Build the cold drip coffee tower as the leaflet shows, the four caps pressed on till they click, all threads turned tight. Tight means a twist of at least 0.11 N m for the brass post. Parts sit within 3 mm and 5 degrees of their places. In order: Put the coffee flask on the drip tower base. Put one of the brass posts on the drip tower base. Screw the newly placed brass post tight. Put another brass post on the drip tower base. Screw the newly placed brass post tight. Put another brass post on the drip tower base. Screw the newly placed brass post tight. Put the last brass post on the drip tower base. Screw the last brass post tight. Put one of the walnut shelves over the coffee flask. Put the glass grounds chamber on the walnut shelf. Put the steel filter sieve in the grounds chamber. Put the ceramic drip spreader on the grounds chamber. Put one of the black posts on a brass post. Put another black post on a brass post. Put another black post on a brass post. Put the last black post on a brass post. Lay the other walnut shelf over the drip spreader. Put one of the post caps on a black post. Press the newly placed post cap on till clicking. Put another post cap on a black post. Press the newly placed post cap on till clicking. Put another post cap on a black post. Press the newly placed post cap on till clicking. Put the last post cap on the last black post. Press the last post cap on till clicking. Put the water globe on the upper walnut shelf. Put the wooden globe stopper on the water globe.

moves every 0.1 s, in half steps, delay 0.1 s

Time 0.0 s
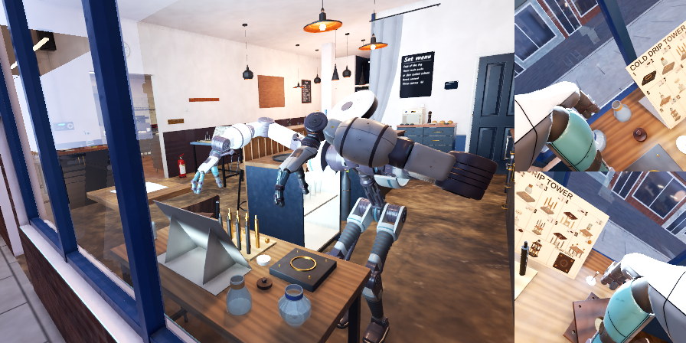C513 R430599602500600500425500434119t521486652i530630654m506630655e515529712 L524573469500600501575500566119t522514652i530370654m506370654e638552428

hold
R500498500 L500496500
R500490500e499502504 L500490500e494508500
R500480500e498500506 L500480500e489512501
R500472500e498494508 L499472502e489504503
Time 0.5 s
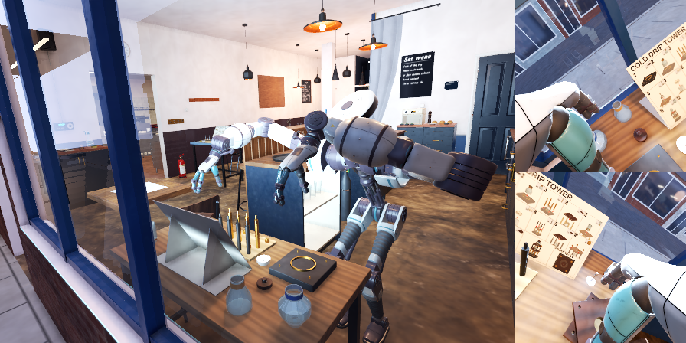C513 R430597602501600500425500434119t521486652i530630654m506630655e515529712 L524571469500600501575500566119t522514652i530370654m506370654e638553428

R499466502e498488508 L502466501e490494506
R499458502e498482508 L502460501e490486506
R502452501e498482506 L500454500e490482507
R501452498e498482506 L499450502e488480507
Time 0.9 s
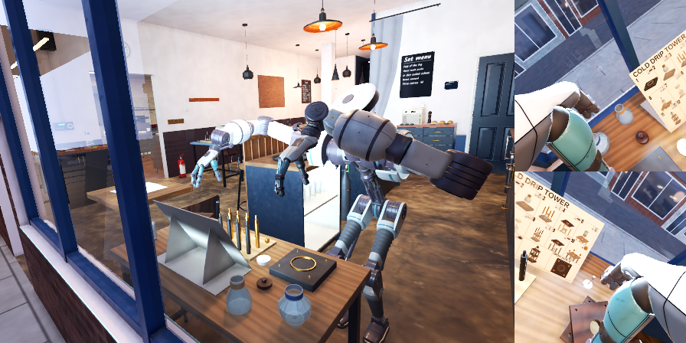C513 R430589602500600500425500434119t521486652i530630654m506630655e514527714 L524563470500600501575500566119t522514652i530370654m506370654e636552429

R501458498e497482503 L500456500e492478506
R500464500e499482504 L498464499e496476505
R500466500499500502500e499484504 L500468500498500501500e496478505
R500466500e499484504 L500466500e496480505
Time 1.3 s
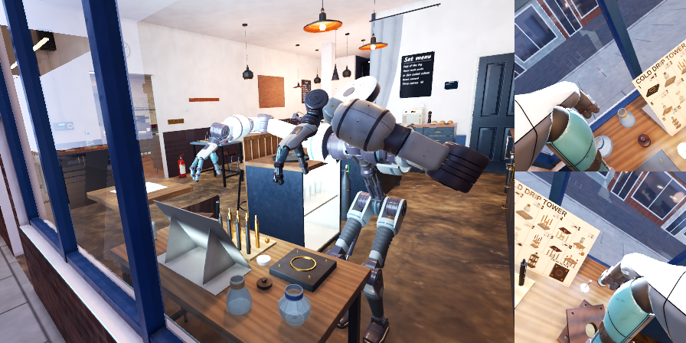C513 R430579602500600500425500434119t521486652i530630654m506630655e514522715 L524553470499600500575501566119t522514652i530370654m506370654e634546431

R500466500e497482503 L500464500500500500500e496476505
R500462500e495480503 L500462500e496472505
R498456499e496476501 L500458500e498468506
R500458500e496478501 L500458500e498468506
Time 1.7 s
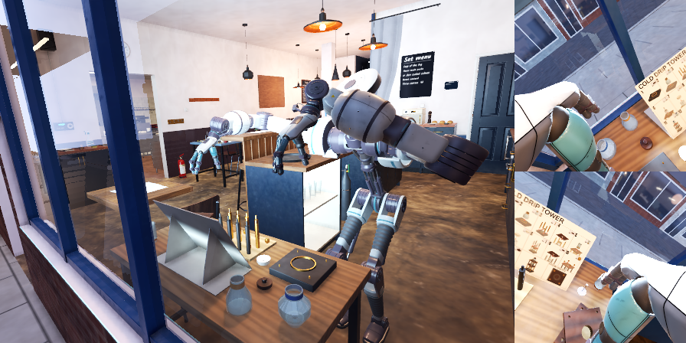C513 R430571602500600500425499434119t521486652i530630654m506630655e513519715 L524545470499600500575500566119t522514652i530370654m506370654e633542432

R500458500e497480503 L500458500e498468506
R500454500e498478501 L500454500e498466506
R500456500e498480501 L500456500e498466506
R500460500e496484501 L500460500e498470506
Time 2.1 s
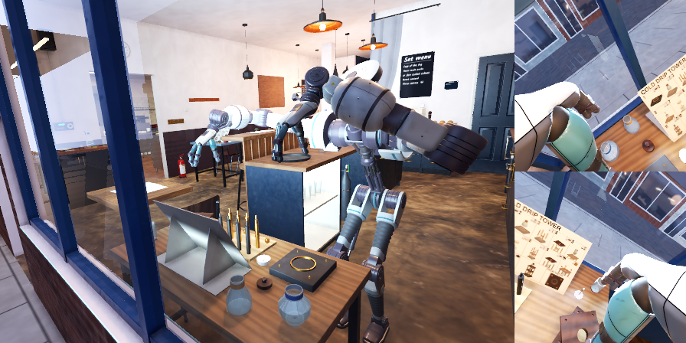C513 R430560602500600500425499434119t521486652i530630654m506630655e512513716 L524534470499600500575500566119t522514652i530370654m506370654e632532433

R500460500e496482501 L500458500e500468506
R500458500e498478501 L499456502499500502500e500464506
R500462500e498482501 L499460502e500468506
R500462500e498484501 L502464501e500470506
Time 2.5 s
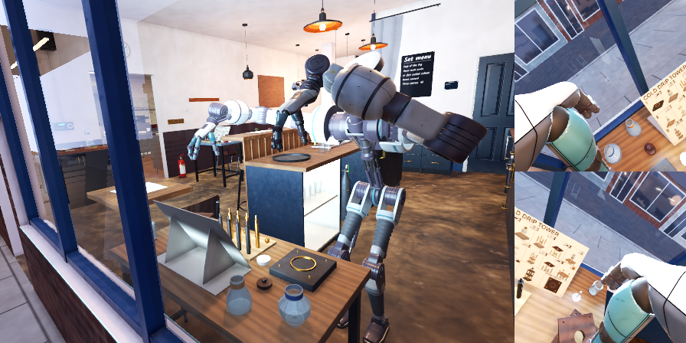C513 R430552602500600500425499434119t521486652i530630654m506630655e511509716 L524525470498600500575501566119t522514652i530370654m506370654e632525435

R500464500e499478502 L500466500e502468507
R500466500498500499500e503466503 L500466500e502468509
R500460500e505448504 L500460500e502466509
R502456501e506436502 L502456501e503464511
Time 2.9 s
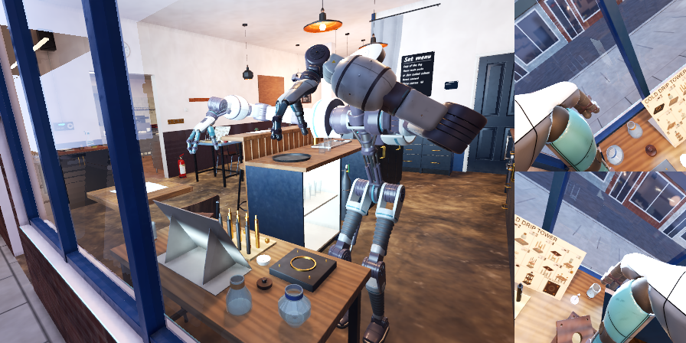C513 R430545602500600499425499434119t521486652i530630654m506630655e511504716 L524518470499600500575501566119t522514652i530370654m506370654e633520436

R502456501e508426500 L502456501e505460512
R500458500499500502500e508422500 L502458501e507460512
R500458500e509420498 L502460501498500499500e506462514
R500460500e509418496 L500460500e506462516
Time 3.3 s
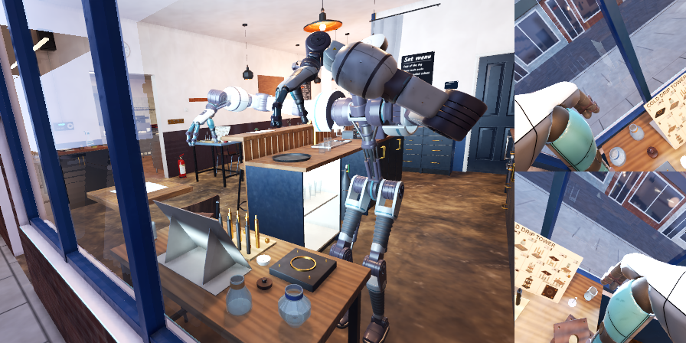C513 R430535602499600499425499434119t521486652i530630654m506630655e513488716 L525509470499600500575501566119t522514652i530370654m506370654e634512438

R500460500e510418494 L498460501e507464519
R500466500500500500500e508418492 L500466500e509468521
R500470500e509418490 L498472499e514470523
R501482498500500500500e508428488 L499484498502500501500e514478523
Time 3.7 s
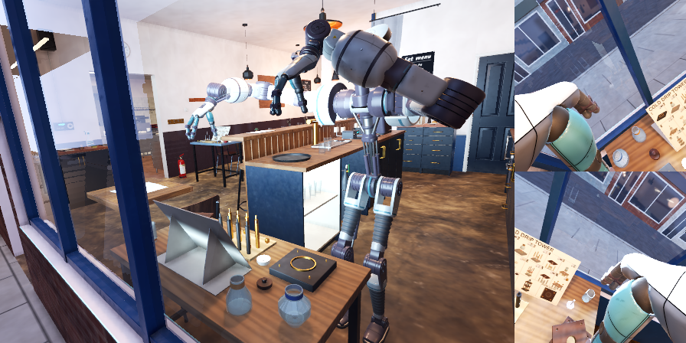C513 R430527602499600499425499434119t521486652i530630654m506630655e515470715 L524500470499600499575502566119t522514652i530370654m506370654e635504442

R499494498501500498500e503454488 L499496498502500499500e506494516
R499506498 L497508497e495512509
R498508499 L494510498e493516504
hold
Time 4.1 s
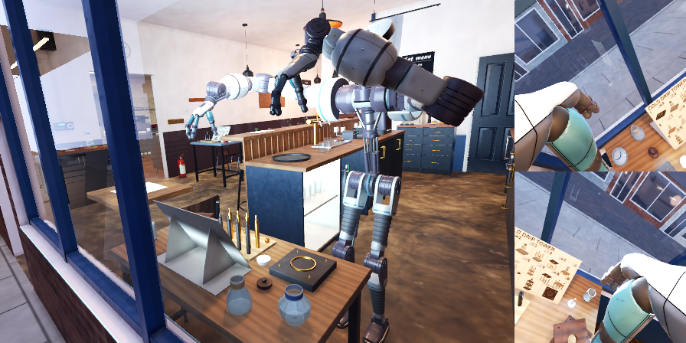C513 R430527602501600500425501434119t521486652i530630654m506630655e515458712 L524501469500600501575499566119t522514652i530370654m506370654e636502446

R499490502500500500500
hold
L504494499500500500500
R501496498 L502496499
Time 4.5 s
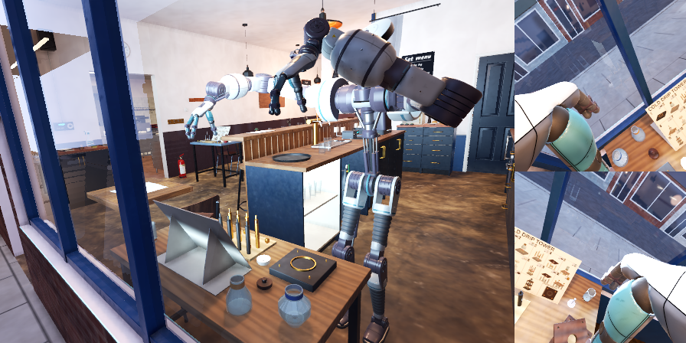C513 R430527602501600500425501434119t521486652i530630654m506630655e515458712 L524500470500600500575500566119t522514652i530370654m506370654e636503446

R503500497499496502500e499512504
R508502494501490502500e498522508
R516502494501486502500e495534509
R522500494501480502500e498538514
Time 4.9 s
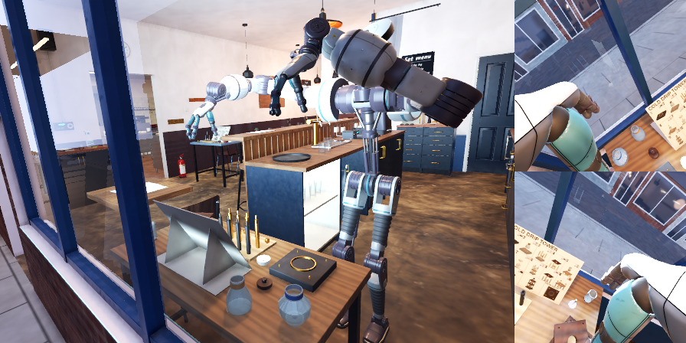C513 R431527601500600501428500431119t521486652i530630654m506630655e515460712 L524501469500600501575500566119t522514652i530370654m506370654e636503446

R528504495503474505500e498550516
R530500496502470507500e500560521
R531498502502466509500e502568523
R531498509504464509500e507572527
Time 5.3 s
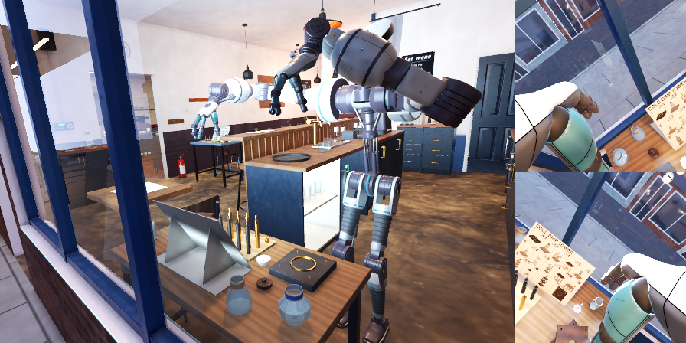C513 R437527600495600502444499417119t521486652i530630654m506630655e515471716 L524500469500600501575500566119t522514652i530370654m506370654e636503446

R530494519503464513500e513572527
R527494528502464515500e519578530
R525486536502464517500e523580529
R523488546502466517500e527576530
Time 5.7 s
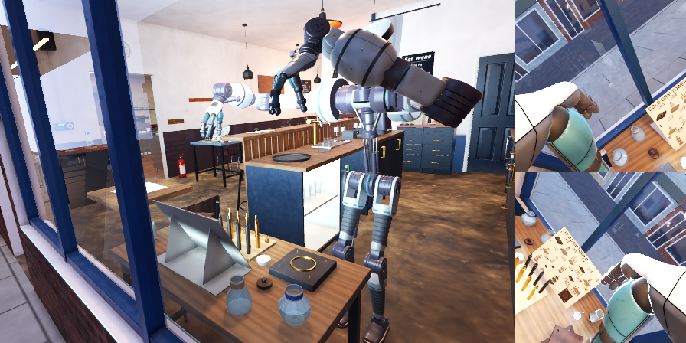C513 R444526606481598501472495404119t521486652i530630654m506630655e519493724 L524500469500600500575500566119t522514652i530370654m506370654e636503446

R521490551503468519500e533568532
R517490559505472520500e536560529
R515490564504474522500e541562530
R512484561502476521500e542552528
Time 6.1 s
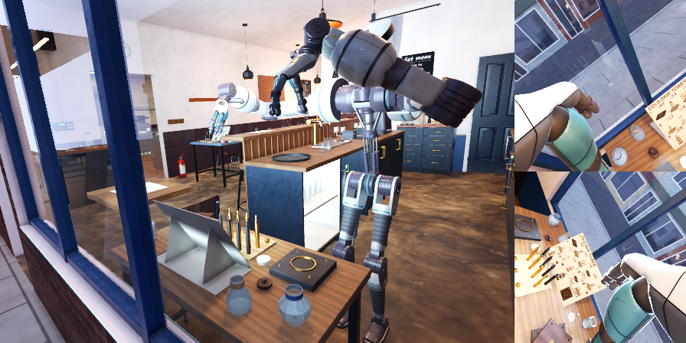C513 R447523618466594496495494400119t521486652i530630654m506630655e528508730 L524500469500600501575500566119t522514652i530370654m506370654e636503446

R513490558505480518500e534540520
R511492551506486514500e532534519
R509494542505490512500e525526513
R506496531504492507500e518518509
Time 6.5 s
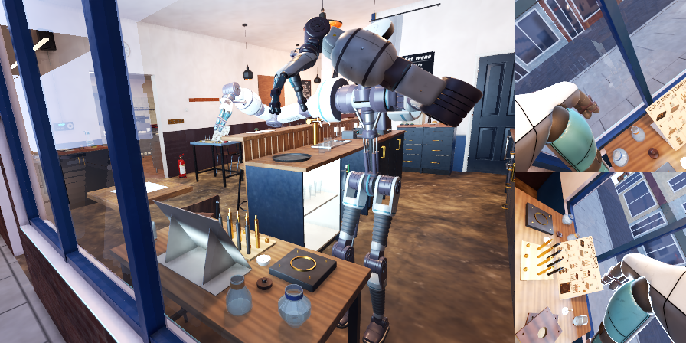C513 R449521628456589494507497400119t521486652i530630654m506630655e534515734 L524500470500600500575500566119t522514652i530370654m506370654e636503446

R503498518503496505500e511510505
R500498506501498502500
hold
hold
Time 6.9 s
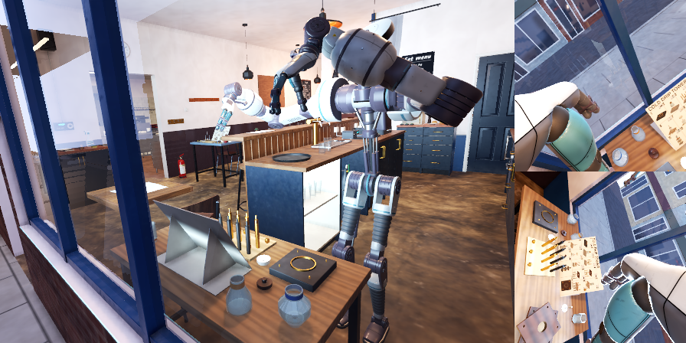C513 R450521631453588494510499401119t521486652i530630654m506630655e537518735 L524500469500600501575500566119t522514652i530370654m506370654e636502446

R500498500
hold
L513504491498510499500
L531512479494524498500
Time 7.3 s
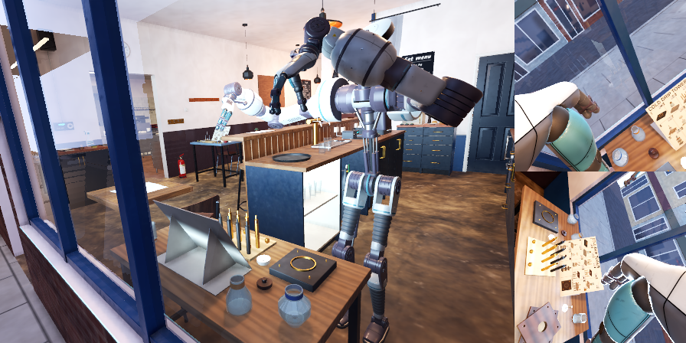C513 R450521632453588494510499401119t521486652i530630654m506630655e537518735 L524500469500600500576500565119t522514652i530370654m506370654e636503446

L549520464490536497500
L563524453490544497500
L570526449490548497500
L573528448488550497500
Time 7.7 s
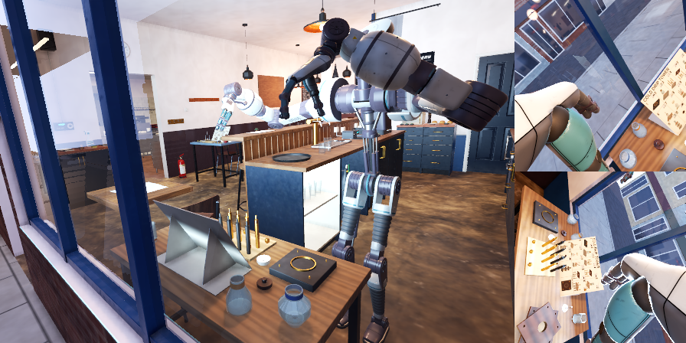C513 R450521631453588494510499401119t521486652i530630654m506630655e537518735 L535505461501600493591502541119t522514652i530370654m506370654e651506443

L570528449488552497500
L568528450488552497500
L570528449488552497500
L571528447488552497500
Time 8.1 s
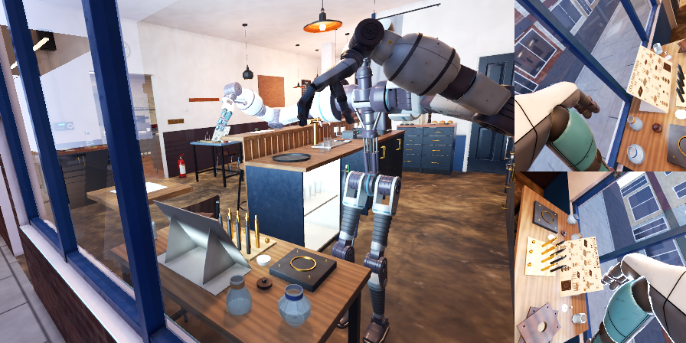C513 R450521632453588494510499401119t521486652i530630654m506630655e537518735 L550511449498598482600503503119t522514652i530370654m506370654e673511441

L570526449488548497500e585500507
L565526452490546497500
L552522461493538496500
L537516473495528496500
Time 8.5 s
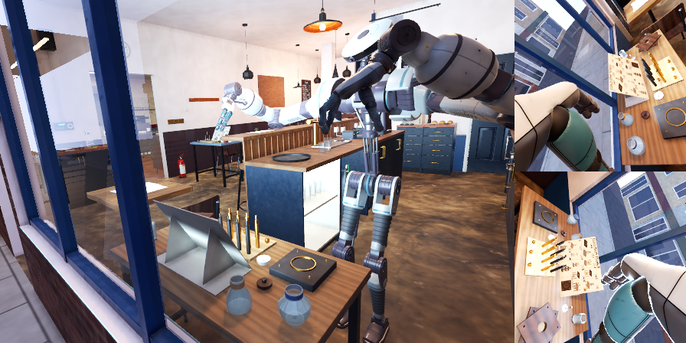C513 R450521631453588494510499401119t521486652i530630654m506630655e537518735 L565517438492597475594500467119t522514652i530370654m506370654e692512442

L521508485497516497500
hold
L501500498
hold
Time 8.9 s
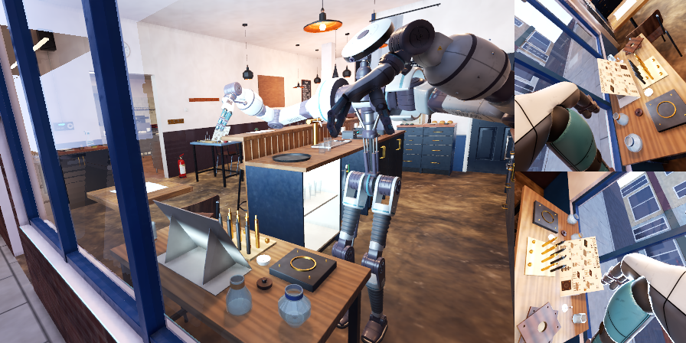C513 R450521631453588494510499401119t521486652i530630654m506630655e537518735 L568518435490596474591498458119t522514652i530370654m506370654e697512443

hold
B502498501
B508493504
B515486507
B521479510
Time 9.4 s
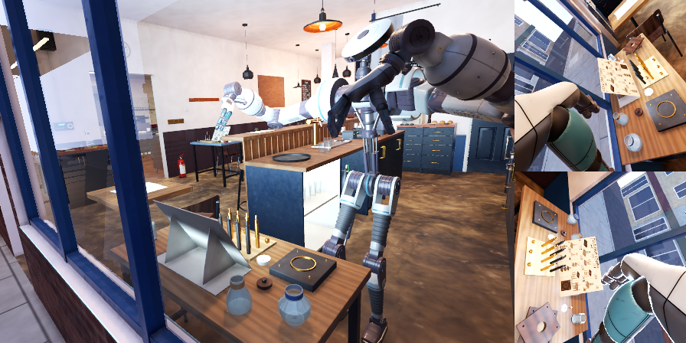C513 R449520631453588494510499401119t521486652i530630654m506630655e534518735 L569518435490596474591498459119t522514652i530370654m506370654e695512444

B526474512
B531470514
L496500501 B534468516
B536467517
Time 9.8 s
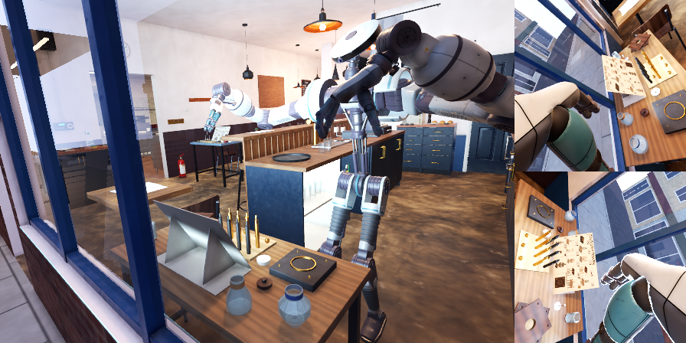C513 R429521624453588492515499401119t521486652i530630654m506630655e508518730 L556518433492596474593498462119t522514652i530370654m506370654e682512447

B535467517
B534468516
B531471514
B527475512
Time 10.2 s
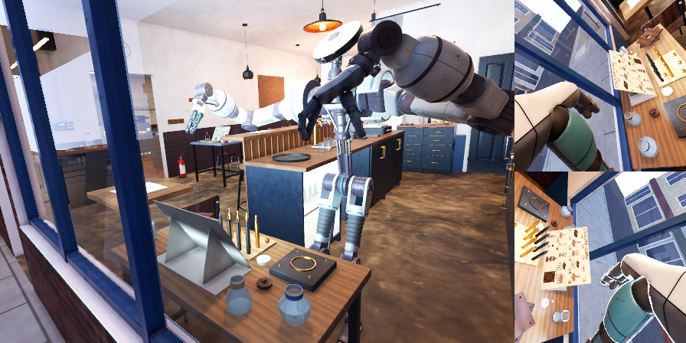C513 R407521613454588490520499402119t521486652i530630654m506630655e481518724 L544518429493596473594498467119t522514652i530370654m506370654e669512450

B521480510
B515485507
B508492504
hold
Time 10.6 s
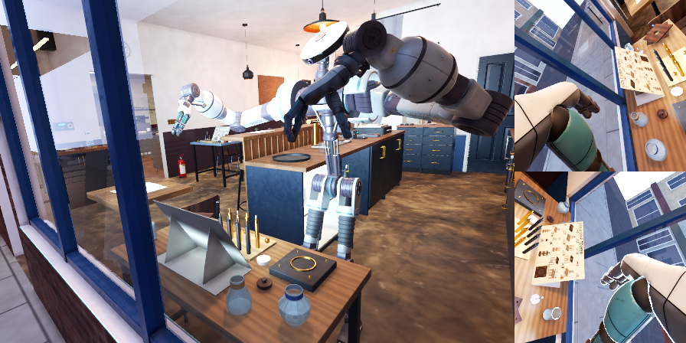C513 R395521607454588489522499402119t521486652i530630654m506630655e470518721 L537518427494596473595497469119t522514652i530370654m506370654e664512451

hold
hold
hold
hold
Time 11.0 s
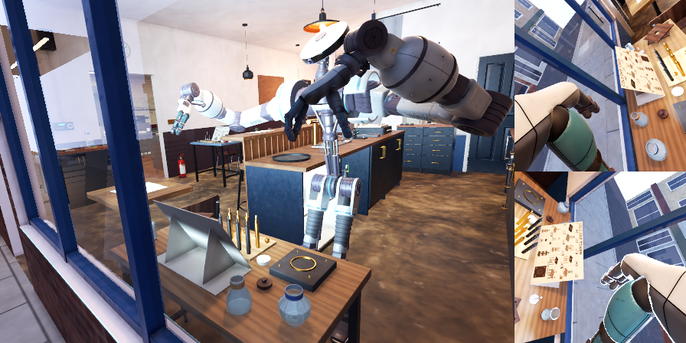C513 R396520607454588488522499403119t521486652i530630654m506630655e469518721 L538518427494596473595498470119t522514652i530370654m506370654e663512451

hold
hold
hold
hold
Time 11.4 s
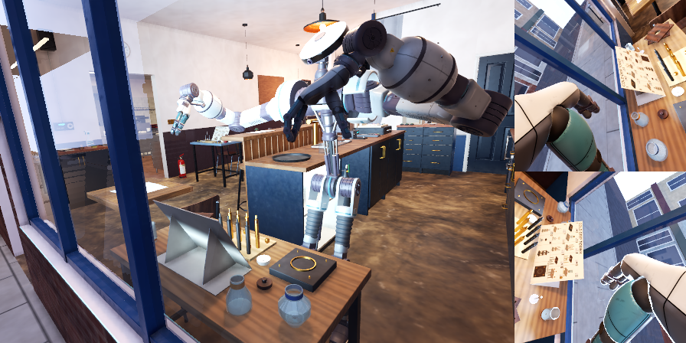C513 R395521607454588489522499403119t521486652i530630654m506630655e469518721 L537518427494596473595498470119t522514652i530370654m506370654e663512451

hold
hold
Li501500500
Li502500500m501500500
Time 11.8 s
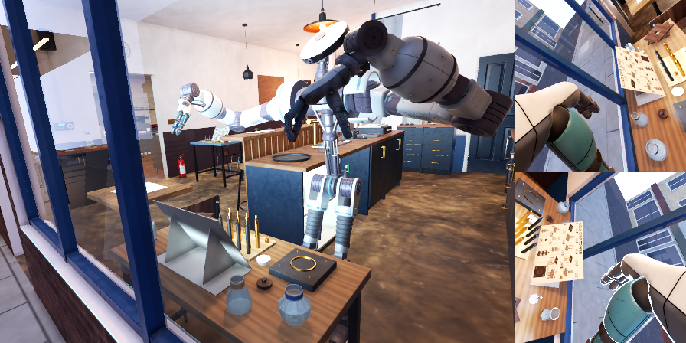C513 R395521607454588488522499403119t521486652i530630654m506630655e469518721 L537518427494596473595498470119t522514652i530370654m506370654e663512451

Li503500500m503500500
hold
hold
hold
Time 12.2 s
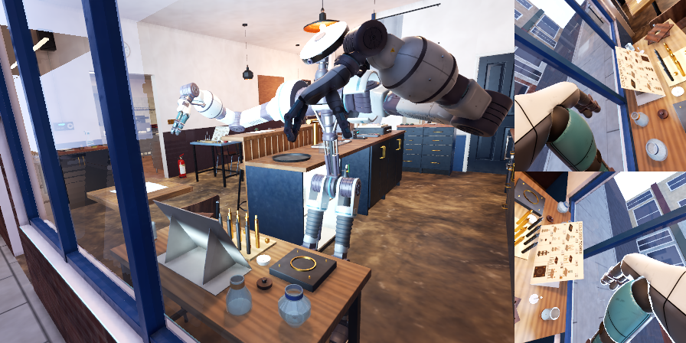C513 R395521607454588488522499403119t521486652i530630654m506630655e469518721 L537518427494596473595498470119t522514652i533371654m508370654e663512451

Li501500500
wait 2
Re498516493
Re495524488
Re495522488
Re496528486
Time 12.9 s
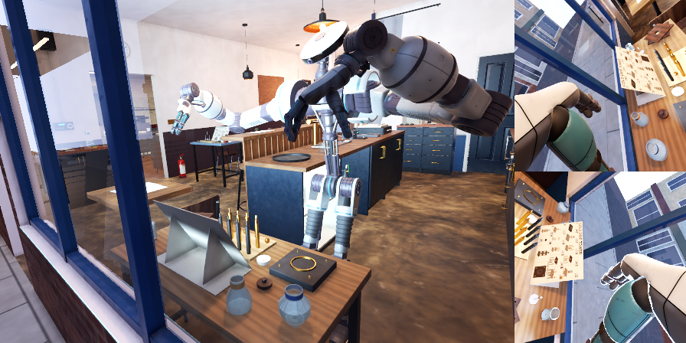C513 R395521607454588488522499403119t521486652i530630654m506630655e468520719 L537518427494596473595498470119t522514652i534371654m509370654e663512451

Re496526486
Re496526486
Re494526484
Re495528482
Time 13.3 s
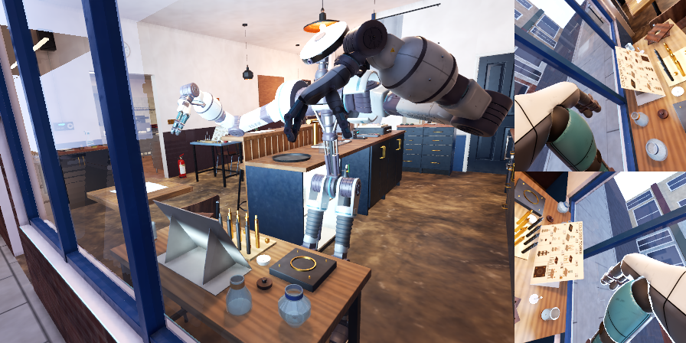C513 R395521607454588488522499403119t521486652i530630654m506630655e467528715 L537518427494596473595498470119t522514652i534371654m509370654e663512451

R499500502e497532482
Re495530480
Re494530478
Re494530478
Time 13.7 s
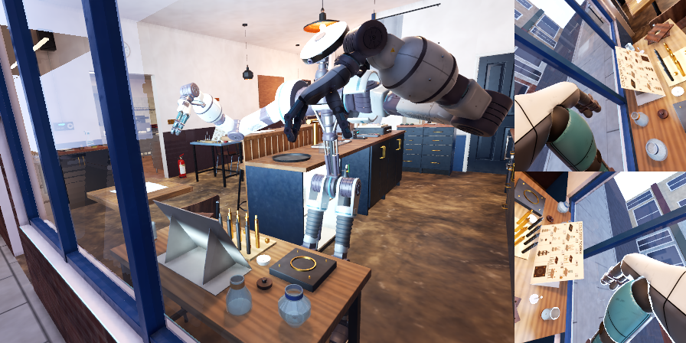C513 R395521607454588488522499403119t521486652i530630654m506630655e466534711 L537518427494596473595498470119t522514652i534371654m509370654e663512451

Re492530475
Re493532473
R507504490500502500500e494528476 L494508500t500497501i500506501m500503500
R521520470499508498500 L481530503502498501500t500494501i500509501m500507500
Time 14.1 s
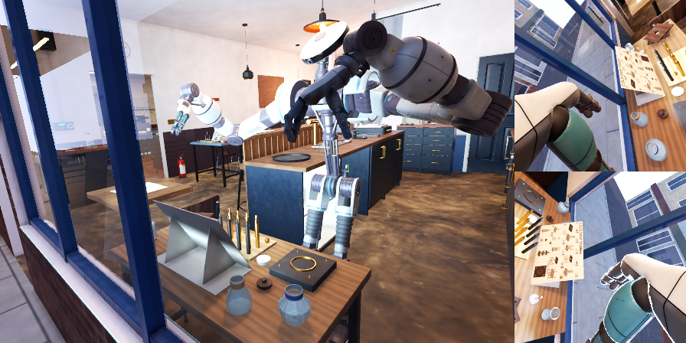C513 R395521607454588488522498403119t521486652i530630654m506630655e464541706 L537518427494596473595498470119t522514652i534371654m509370654e663512451

R534534451497512495500 L466556503504496499500t500491501i500511500m500510500
R545542434495514495500 L453570504506494500500t500490501i500510500m500510500
R550550425496516493500 L447580504506494500500t500490500i500510500m500510500
R553552421496518493500 L446586506506494500500t500489500i500505500m500511500
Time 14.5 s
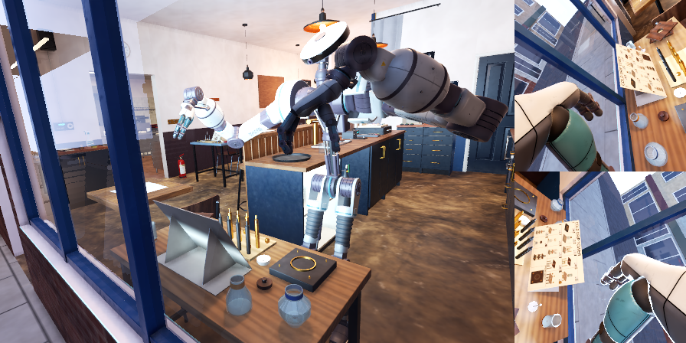C513 R402527597456589490514497401119t521486652i530630654m506630655e465543705 L530529428495597476596498473102t522504653i534384654m509380654e659517450

R555552422493518494500 L446584508506494502500t500490500i500505500m500511500
R557552422493518494500 L446586508506494502500t500496500i500505500m500505500
R557552422493516494500e488512476 L444584507506492502500t500496500m500503500e462534502
R555550422493516494500e486518467 L445584505506492500500t500496500i500502500m500502500
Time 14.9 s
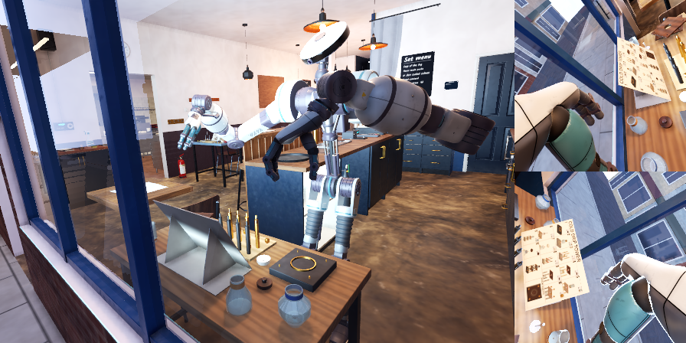C513 R414539580460591495499494400119t521486652i530630654m506630655e463544703 L519547429497598481597499477080t522493653i534391655m509392654e651526450

R554554419494518492500e483526456 L445586505506494500500t499501500m500501500
R554554419492518492500e486538444 L445586505506494502500t500501500
R555554422491516493500e493556434 L445588505506494502500t499500500
R559552423493516494500e501568423 L446584506506494502500t500499500
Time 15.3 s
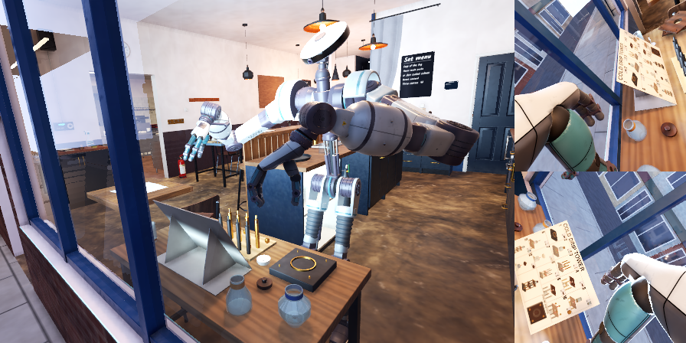C513 R425551563464593497485491402119t521486652i530630654m506630655e459549693 L507566431498599486598499482078t521492654i534393655m509393654e641534451

R560554427493518494500e508576417 L446584506506494502500
R563552430493518494500 L445584505506492502500t500499500
R570558436493518494500 L446590508506492502500
R572554443493518494500 L445582505503494503500
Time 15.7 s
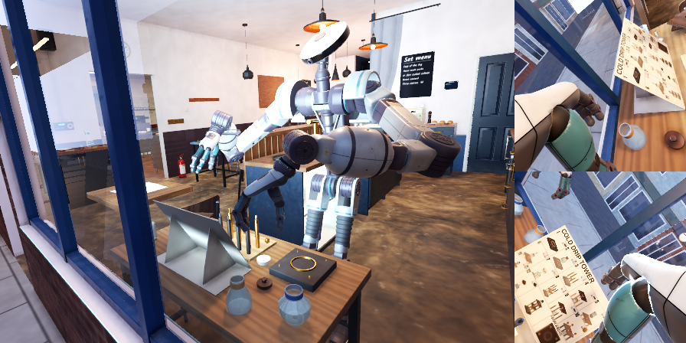C513 R439562547468595497471488405119t521486652i530630654m506630655e460564676 L495585433499600492599500487077t521491653i534393655m509393654e630543454

R579556454493520494500 L446584506503494503500
R583558461493520496500 L446586508506494502500
R586558468493518496500 L446584508506494502500
R587556477493518496500 L446580506504494501500
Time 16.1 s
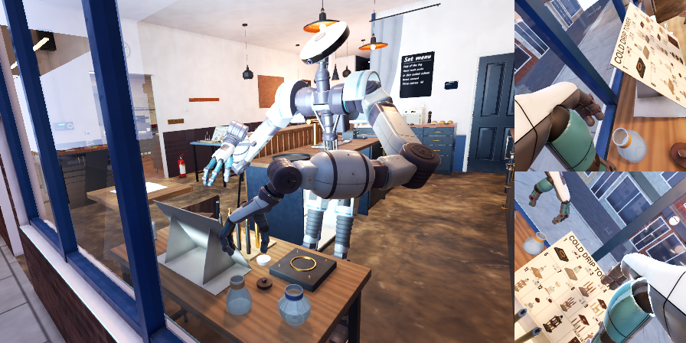C513 R455575536472596497457485411119t521486652i530630654m506630655e470580662 L483604434499600496600501492077t521491653i534393655m509393654e619552459

R589556485493518496500 L455568504504494501500
R593556493492518498500 L468552504503494503500
R596552498492518498500 L481530501
R598552500492518498500 L494512500e493498502
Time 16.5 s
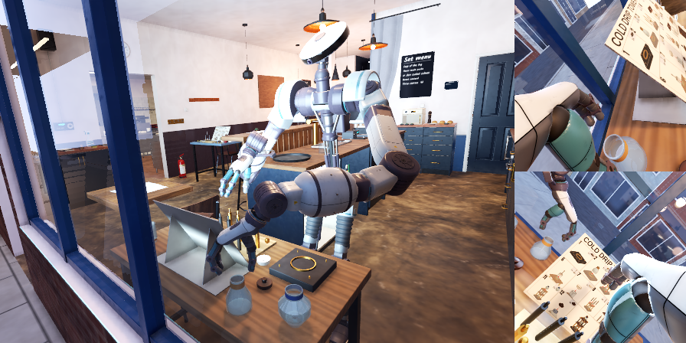C513 R475587532474597495444481419119t521486652i530630654m506630655e486594656 L473619436499600501600501496077t521491653i534393655m509393654e608558464

R595554501492518498500
R595554501492518498500
R595556503495518496500
R595554501495518496500e586530505
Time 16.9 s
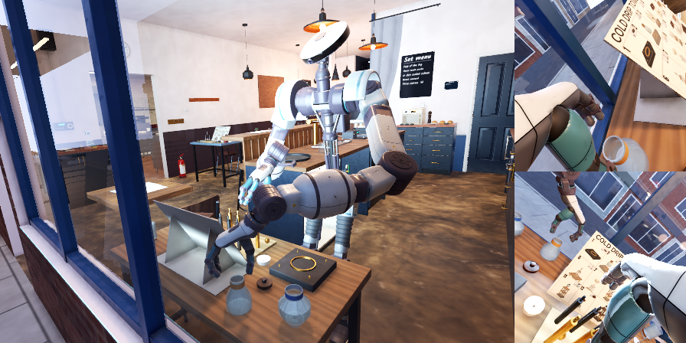C513 R499600532476597492431477431119t521486652i530630654m506630655e512605656 L473621436498600500600502497077t521491653i534393655m509393654e607558464

R595554501492516498500
R595554501492516498500
R595554501493518496500
R595552501493518496500e588510506 L500500500
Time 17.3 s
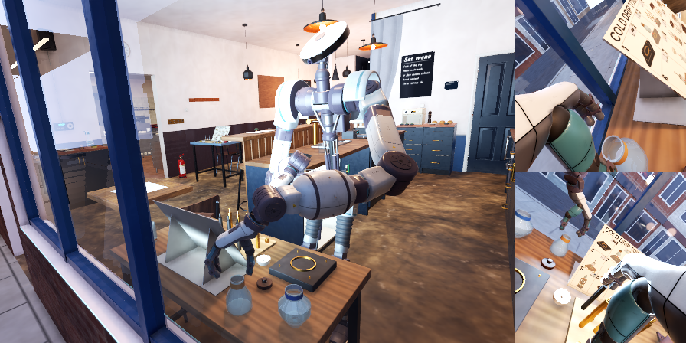C513 R517610533476597490424475440119t521486652i530630654m506630655e527609658 L472620436498600500600502497077t521491653i534393655m509393654e607558464

R589554502494516498500e575506508
R574560502494514498500e566502510
R554560500497510497500e546500513
R527552501499506498500e520498512
